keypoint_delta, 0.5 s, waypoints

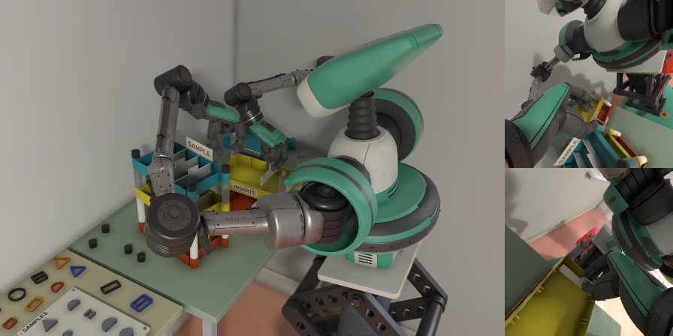R 84 781 1254, 1 100 -10, 92 -4 -38, 0, tips 15 39 125, 24 54 125, 6 52 125, -10 43 56, -22 41 51. L -37 630 1075, 7 100 6, -91 9 -41, 24, tips 15 -28 124, 24 -66 125, 6 -66 125, -10 -40 66, -21 -40 59. Base. Camera 978, 2 53 84, 100 -3 0

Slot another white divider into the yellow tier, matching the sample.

R498513496505501508505500508t501513496i499495498m499493497r500499500l501500500 L501500500t500500500i500500500m500500500r500500500l500500500 B500500500
